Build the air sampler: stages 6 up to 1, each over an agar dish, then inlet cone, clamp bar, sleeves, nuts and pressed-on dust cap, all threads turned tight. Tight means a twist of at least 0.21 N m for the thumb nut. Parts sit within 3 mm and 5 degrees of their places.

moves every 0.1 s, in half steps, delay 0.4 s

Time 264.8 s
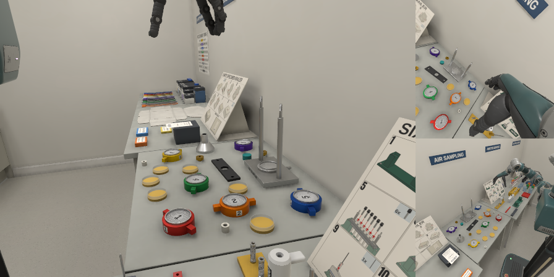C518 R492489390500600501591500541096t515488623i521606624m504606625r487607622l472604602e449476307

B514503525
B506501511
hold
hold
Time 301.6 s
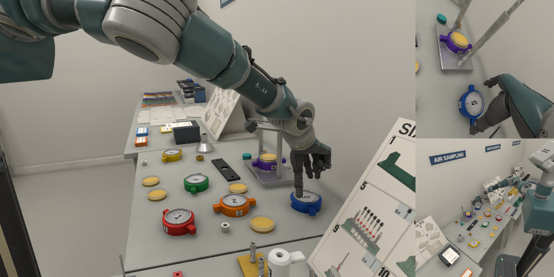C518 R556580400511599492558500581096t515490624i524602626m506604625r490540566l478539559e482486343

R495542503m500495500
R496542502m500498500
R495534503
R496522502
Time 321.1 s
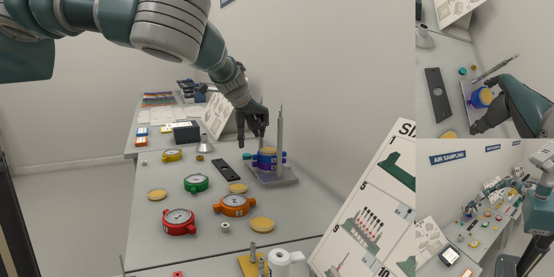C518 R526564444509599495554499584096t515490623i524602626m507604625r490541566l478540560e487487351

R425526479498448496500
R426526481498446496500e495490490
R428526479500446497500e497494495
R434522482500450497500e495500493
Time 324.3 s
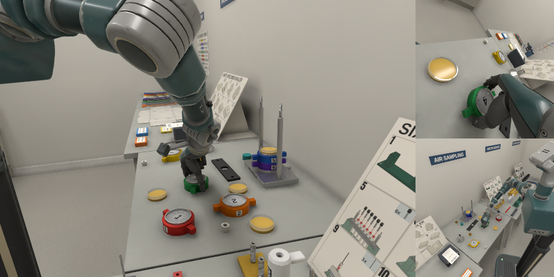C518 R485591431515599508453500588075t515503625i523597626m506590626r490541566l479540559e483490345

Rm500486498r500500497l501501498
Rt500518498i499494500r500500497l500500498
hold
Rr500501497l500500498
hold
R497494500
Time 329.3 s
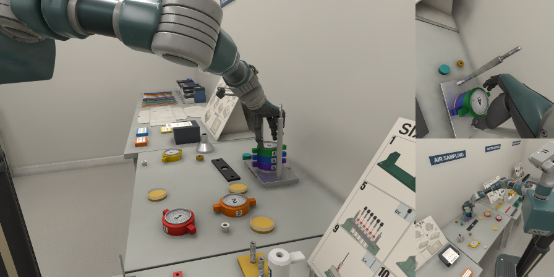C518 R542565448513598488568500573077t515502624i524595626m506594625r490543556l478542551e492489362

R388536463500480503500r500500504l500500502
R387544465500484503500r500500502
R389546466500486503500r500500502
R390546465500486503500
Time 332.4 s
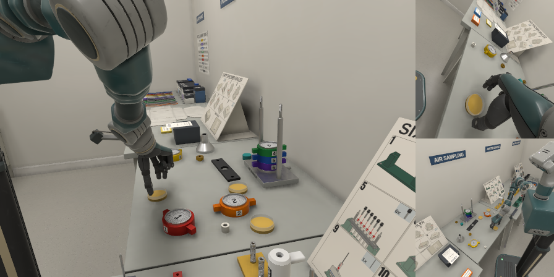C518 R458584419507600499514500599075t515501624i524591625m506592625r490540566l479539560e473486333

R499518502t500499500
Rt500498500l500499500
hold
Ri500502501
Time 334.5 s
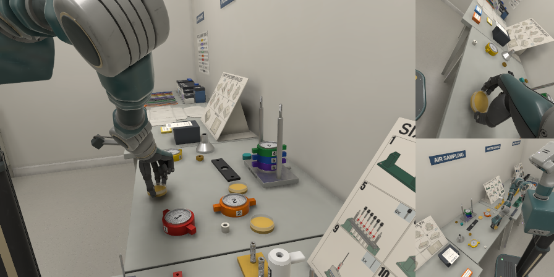C518 R458585419507600499515500599049t515514624i524578625m506578625r490540561l479540556e473488333

R616466546500546500500r500501498l500501498e532506533
R615466545500546500500e535506542
R614464546501544498500e536508547
R612466545501544498500r499502499
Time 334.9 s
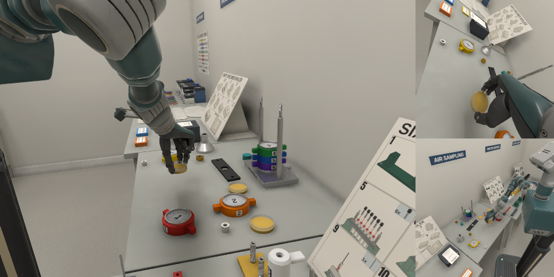C518 R476572426507600497538500593048t515514624i524578625m506578625r490541558l478541553e474484333

R615468542500542500500
R617474539500534500500
R614478536500524497500
R602486529500514497500
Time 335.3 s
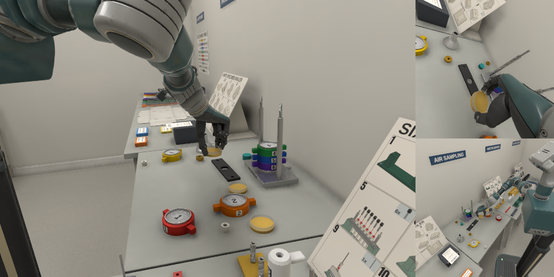C518 R502565436505600495566500575048t515514624i524578625m506578625r490541556l478542551e482485343

R586492520501508498500e520498544
R563496513
R539498507
R514500505
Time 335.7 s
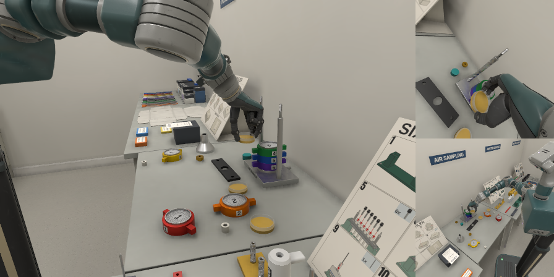C518 R527560445503600494583501556048t515514624i524578625m506578625r490543556l478542551e489488355

hold
R497498500
R497498500498500499500
hold
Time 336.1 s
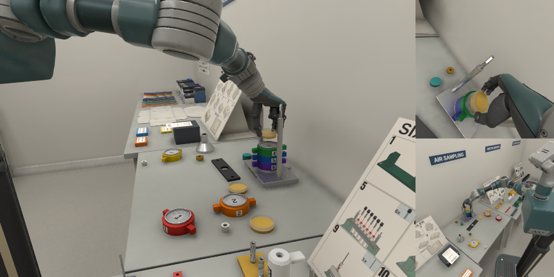C518 R542559449503600494585500553048t515514624i524578625m506578625r490543556l478542551e492488362

hold
hold
hold
R496498499
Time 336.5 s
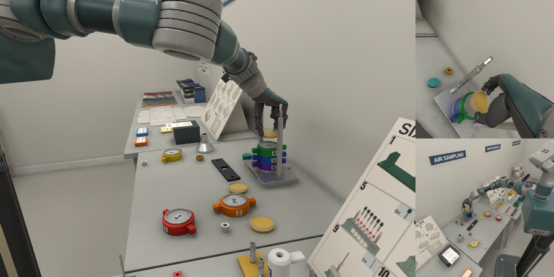C518 R543559449504600494585500553048t515514624i524578625m506578625r490543556l478542551e492488363

hold
R496498499
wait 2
R496512499
R497522497
R498526499
R498524499
R497522500
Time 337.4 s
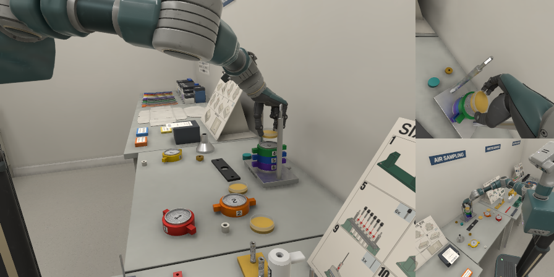C518 R543559449504600494585500553048t515514624i524578625m506578625r490543556l478542551e492488363

R497516500
R497510500
R497506500
R497504500
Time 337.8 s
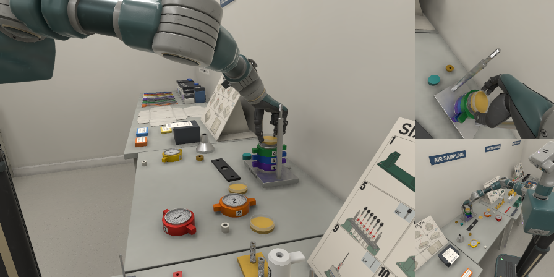C518 R543564448504600494585500553048t515514624i524578625m506578625r490543556l478542551e492490363

hold
hold
R497502500t500507500i500497500m500497500
R496500499t500501500i500501500m500500501
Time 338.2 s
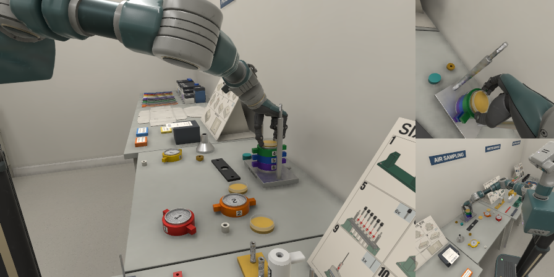C518 R543567448504600494585500553048t515514624i524578625m506577625r490543556l478542551e492491364

Rt500499500m500501500
Rt500499500i500502500m500502500
Rt500498500i500502500m500502500
Rt500497500i500503500m500503500
R497498500t500492500i500509500m500509500r500499504l501498502
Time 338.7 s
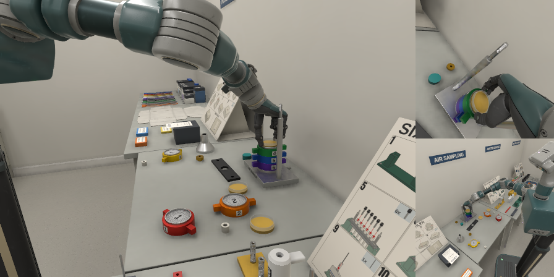C518 R543567448504600494585500553050t515513624i524579625m506578625r490543556l478542551e492491364

Rm500509500l501498503
Rr500498507l501498506
Rt500499500i500501500m500501500r500500504
R497484500t500496500i500505500m500505500r500501503
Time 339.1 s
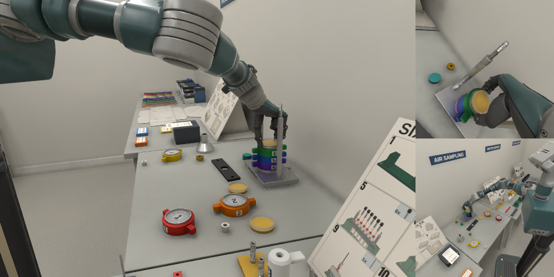C518 R543567448504600494585500553056t515511624i524582625m506581625r490543556l478542551e492491364

R494464500t500490500i500510500m500510500r500500502l500500502
R471450496t500486499i500514500m500515500l500500502
R437444490
R406462492500494500500r500499501
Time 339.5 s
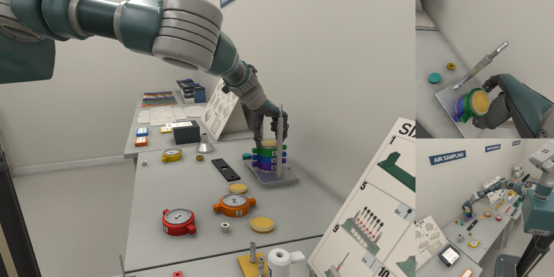C518 R543567448504600494585500553069t515504624i524589625m506588625r490541562l479539557e492491364

R388492503498486499500r500499501e490490472
R384518526497474500500
R389528551496464499500r500500501
R395534565496456499500r500500501
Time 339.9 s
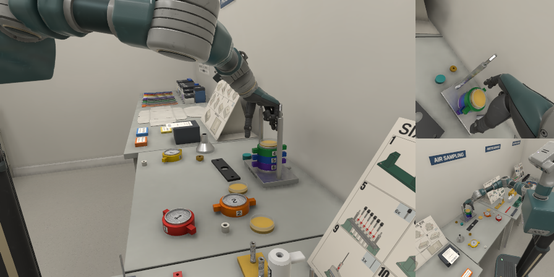C518 R534557447504600494585500553096t515491624i524603625m506603626r490541564l478539559e491488359

R400534569497454497500
R400534569497452497500e512526550
R400534572498452496500e512526559
R400534572498452496500e510530565
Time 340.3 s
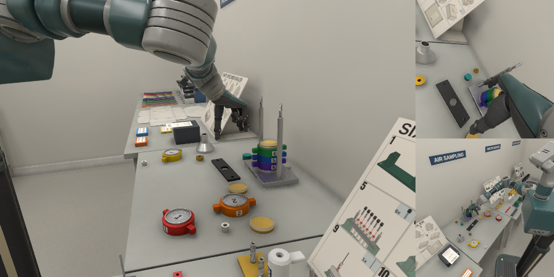C518 R510561453507600493571500570096t515490623i524603625m506604625r490540565l478539559e490489358

R400534572498452496500e506534569
R402534569498452496500e503530572
R402534569500454497500e501528575
R412530561500458497500e498524572
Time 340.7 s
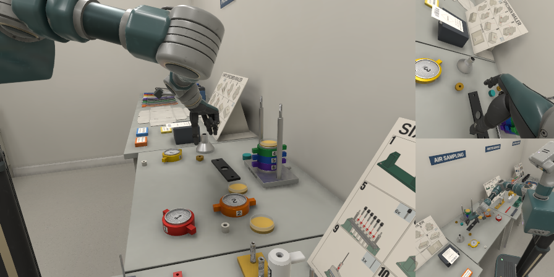C518 R490568468512599495542500591096t515490623i524603625m506604625r490540566l478539559e492495369

R424526553500464497500e494520564
R444518539500474497500e495512549
R462512525501482498500e496506531
R478504513
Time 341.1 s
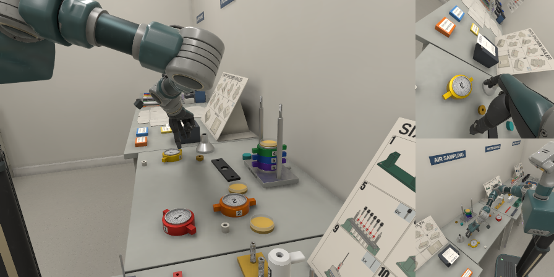C518 R471575481515599498513500599096t515490623i524603625m506604625r490540566l478539559e493502385

R492502503
R497500500500500500500
hold
Rt500503501m500499500
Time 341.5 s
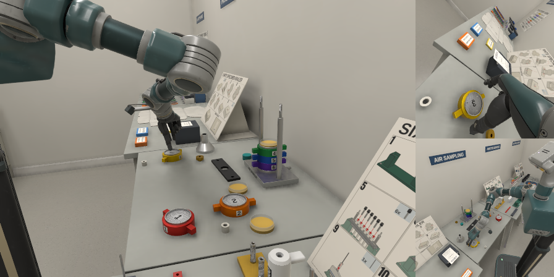C518 R458579491517598502491500600096t515490623i524603625m506604625r490540566l478539559e492505397

R498510499500498500500t500505501i500496500m500495500
R500524497i500496500
R500538497500498500500i500497500
R497544497i500501499
R497538497i500503498
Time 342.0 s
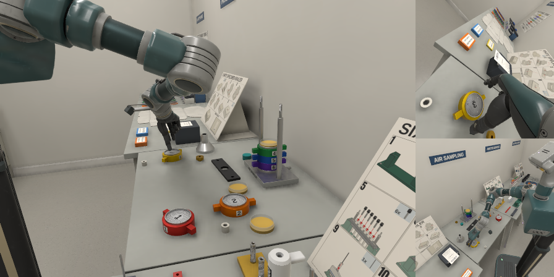C518 R458579491517598502491500600096t515490624i524603625m506604625r490540566l478539559e492505397

R498528499i500507498
R499514502t500505501i500506498m500497500r500500499
Rt500499500m501500500r500500501
R497500500t500499500i500502499m500501500
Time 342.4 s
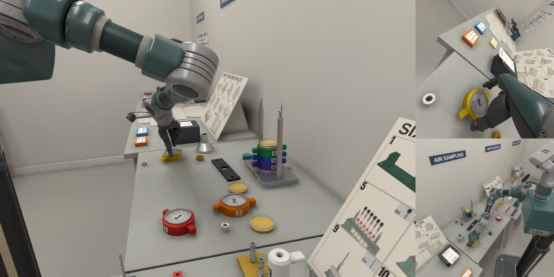C518 R458586490517599502489500599087t515495625i523595627m506599625r490540566l478539559e490509397

Rr500500501
hold
Ri501504498
Ri501504498
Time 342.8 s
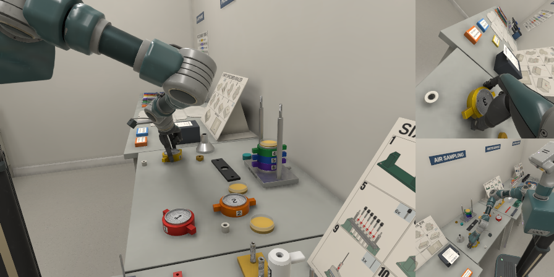C518 R458590490517599502489500599085t515497625i523597627m506597625r490540565l478539559e489511397

R500500500t500502500i501508498m500499500
Rt500507501i500505499m500496500r500500498l501500499
Rt500512502i500501500m500494500r500500497l501500497
Rt500512501i500496501m500494500r500500497
Rt500494499i500499499m500503500r500500501l500500502
Rt500489498l500500502
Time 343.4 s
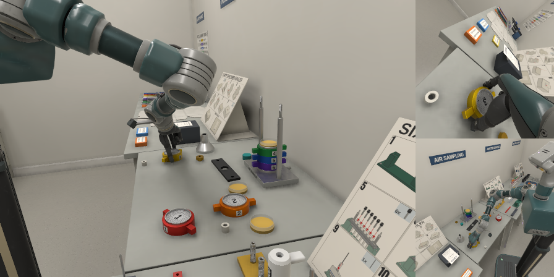C518 R459590490517599502489500599087t515496625i524598627m506599625r490540566l478539559e489511397

Rt500490498i500505498m500497500l500500503
Ri500499499m500489500l500500501
Ri500491500m500488500
Ri500487500m500501500
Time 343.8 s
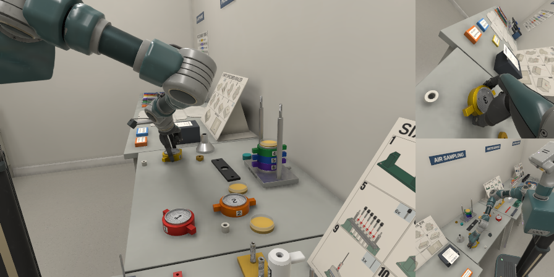C518 R459591490517599502489500599079t515502626i524597627m506595626r490540565l479539558e489511397

Rt500502500i500492500m500500499
Rt500511501i500500501m500496499r500500499l500500499
Rt501519501i500498501m500489499r500500497l501500497
Rt501524501i499494501m500487499
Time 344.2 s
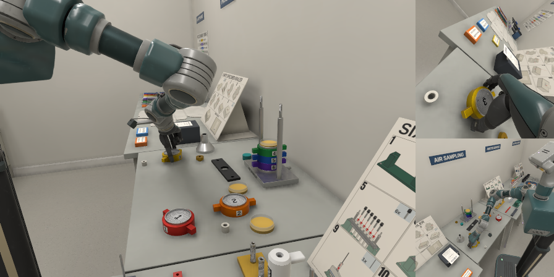C518 R459590490517599502489500599080t515495624i524593625m506587626r490540566l479539560e489511397

Rt501520500r500500497
Ri499493499m500487498r500500497l501500498
Rt500518499l501500498
Ri500493500r500500497l500500498
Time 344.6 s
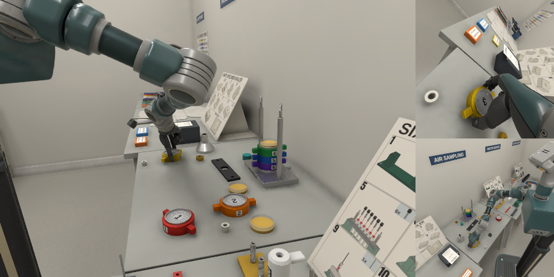C518 R459590490517599502489500599070t515503625i524589626m506587625r490540564l479539558e489511397

R497498500r500500497l500500498
hold
R497496500r500501497l500501498
R498480499
R503460497
R520438480500510500500t499519500r500501499l500501499e520460475
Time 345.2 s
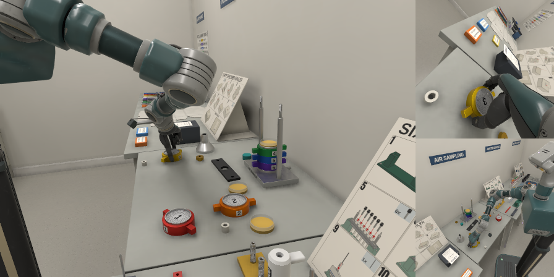C518 R459590490517599502489500599068t515504625i524588626m506586625r490540560l479539554e489511397

R541422459500522500500e521452449
R565430438500532500500e514456427
R579448425498538499500r499501499l500501499e507462413
R585460418498542499500e498466411
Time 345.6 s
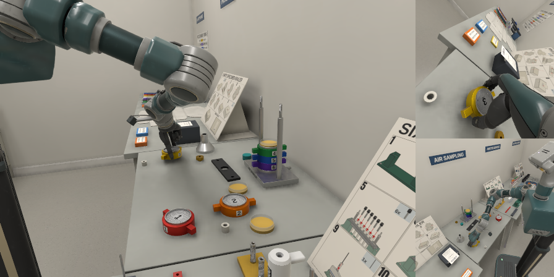C518 R459587490517599502489500599068t515504625i524588626m506586625r490541557l479540552e490509396

R585464418500544500500e491466413
R587466419500544500500e488466417
R587464419498542499500e485464423
R587464419498542499500e483464429
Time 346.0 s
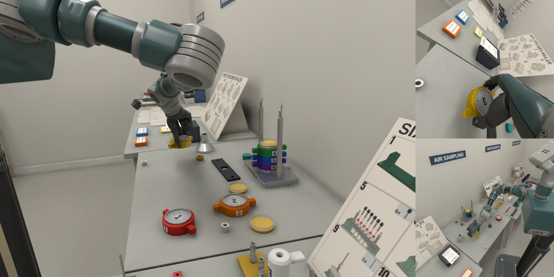C518 R472573478517598498511500599068t515504625i524588626m506586625r490542557l478541551e493500381

R590464422500542500500e480464435
R599468435500536500500e484468451
R609474452498530499500e493472475
R616482480498520499500e503486500
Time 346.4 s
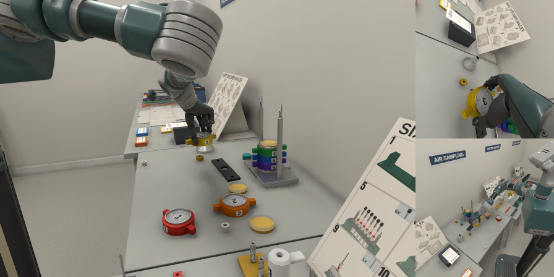C518 R492565460516599493542500591068t515504625i524588626m506586625r490542556l478542551e491493363

R616490504500510500500e511496521
R604494514e516498533
R589494517
R562496514
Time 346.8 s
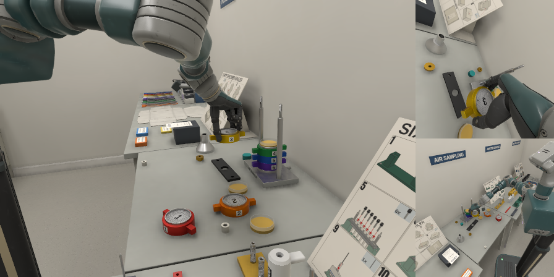C518 R514559446513599489565500576068t514504625i524588626m506586625r490542556l478542551e488486353

R539496510
R517498505
hold
R497498500t501519499r500501500
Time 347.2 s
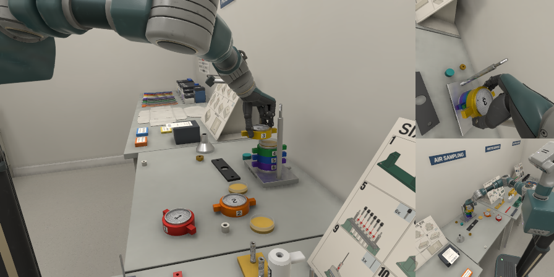C518 R537558448512599488568501573068t514504625i524588626m506586625r490542556l478542551e491485359

hold
hold
R498510499
R498524499
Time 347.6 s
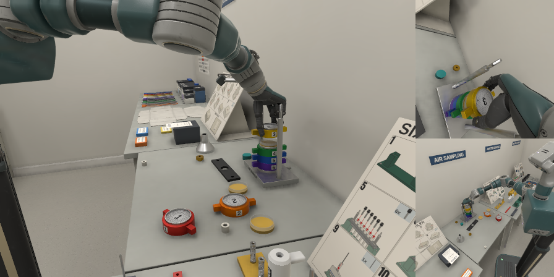C518 R543558449512598488568500573068t514504625i524588626m506586625r490542556l478542551e492485362

R498530499
R500528500
R497524500
R497518500
R496512502
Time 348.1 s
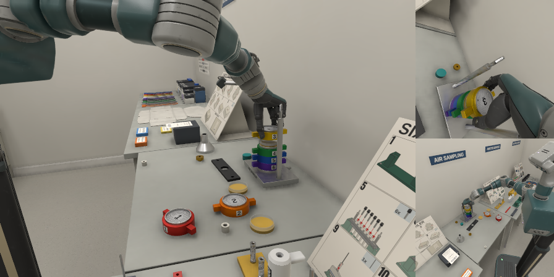C518 R543561449512598488568500573068t515504625i524588626m506586625r490543556l478542551e492487362

R496508502
hold
R497502500
hold
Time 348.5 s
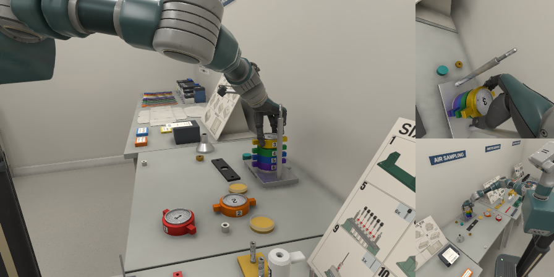C518 R543566448512598488568500573068t515504625i524588626m506586625r490543556l478542551e492489363

hold
Rt501515500i499495500m500490499
R497500497t500506500i500498500m500496500
Rt500499500i500501500m500501500
R498498499t500499500i500501500m500501500
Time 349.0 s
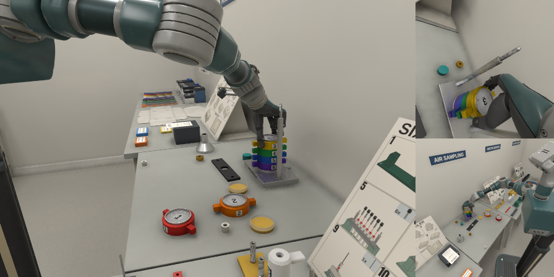C518 R543567449513598488568500573068t515504625i524588626m506586625r490543556l478542551e492490364

R497482500t500499500i500502500m500502500
R493460499t500498500i500503500m500502500
R478432492500506500500t500495500i500505500m500506500r500500501l500500501
R459422480502518501500t500493500i500508500m500510500r500499502l500498504e490466462
R430442465503532503500t500495500r500498506l500499503
R407478451503544503500r500499504l501498505
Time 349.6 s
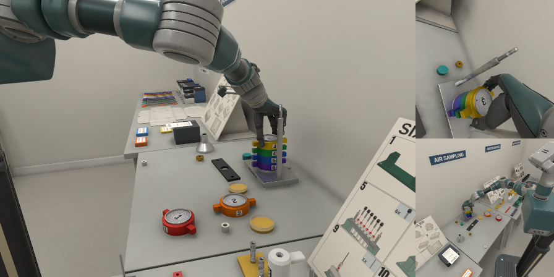C518 R543565449513598488568500573073t515501624i524590626m506589625r490543556l478542551e492489363

R403514441505548504500l500500503
R411540441506548502500r500498503l500500503
R437570442506542502500r500498504l500500502
R463588449506532502500
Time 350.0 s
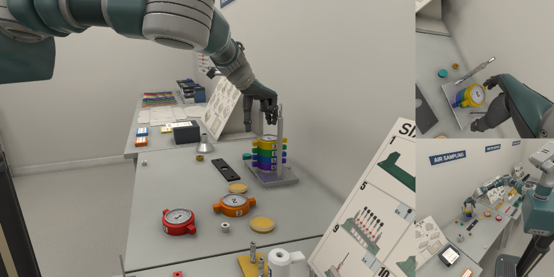C518 R532552443509599488580500560088t515495624i524598626m506598625r490541560l478541554e490484356

R483588456505522504500r500500502l501500501e491518492
R494576468503516503500r500501501l501500501e497514500
R497554479503510500500r500501501
R498534487503506500500
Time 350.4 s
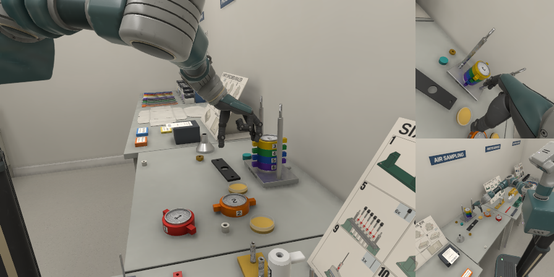C518 R517563430504599490595499532089t515494624i524598626m506599625r490539564l478540558e485486348

R498516493l500499501
Ri500501499
hold
hold
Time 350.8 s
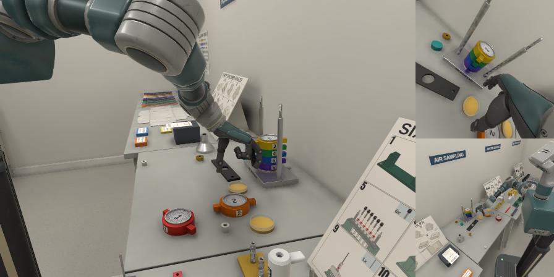C518 R515577424502600493598500521089t515494624i524598626m506599625r490540566l479540559e484490348

R497506500t500505500i500495500m500495500
R496516502i500494500
R496522502t500505500i500494500m500495500
R497520500t500505500i500495500m500495500
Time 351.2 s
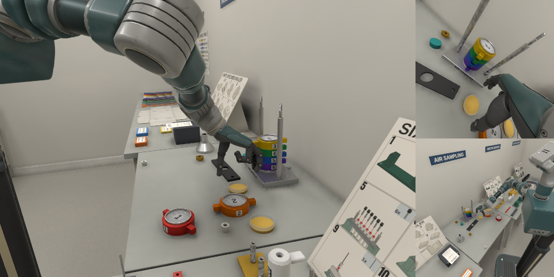C518 R516579423501600493598500521089t515494624i524599625m506599625r490540566l478539560e484491348

R497520500t500505500i500496500m500495500
R496522502t500505500i500496500m500497500
R499522502t500501500i500499500
R499520502t500501500
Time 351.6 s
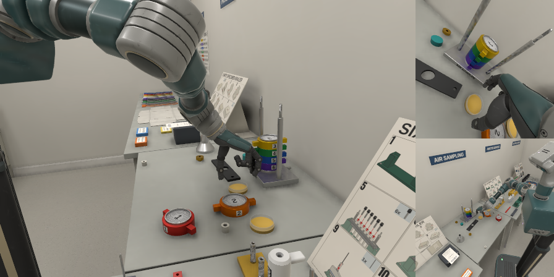C518 R515582423501600493598500521078t515500624i524593625m506594625r490540566l478539560e484492349

R497520500
R497520500
R497518500
R497514500
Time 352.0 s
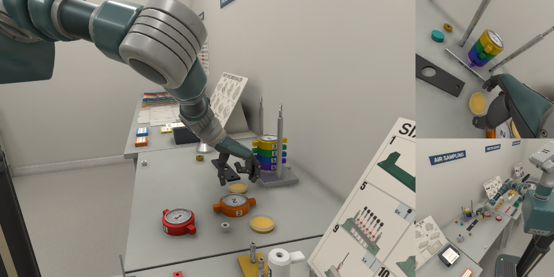C518 R515587424501600493598500521070t515504624i524589625m506590625r490540566l478539560e484495350

hold
R497502500
hold
hold
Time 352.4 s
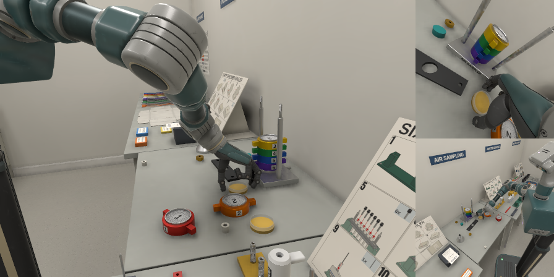C518 R515592424501600493598500521070t515505624i524589625m506590625r490540566l478539560e484497352

R497496500t500506500i500493500m500494500
R497490500t500511500i500488500m500489500
R497490500t500512500i500488500m500488500
R497494500t500502500i500499500m500499500
Rt501506500i500497500m500498500r500500498l501500499
Rt501511499i499495500m500496499r500500497l501500497
